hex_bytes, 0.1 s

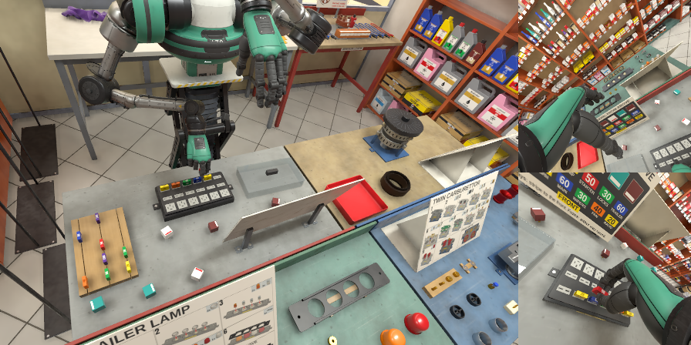R -61 763 662, -1 100 0, 32 0 -95, 4, tips 15 35 124, 23 55 125, 7 54 125, -10 43 56, -22 42 51. L 43 316 528, 0 100 0, -46 0 89, 96, tips 15 12 123, 21 -106 124, 4 -106 125, -13 -107 122, -28 -104 102. Base. Camera 871, 14 74 66, 98 -19 0

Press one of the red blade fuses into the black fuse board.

8D27E785D8077F97A6FFF800800800800800800800800800800800800800800800800800800800800800000800800800800800800800800800800800800800800800800800800
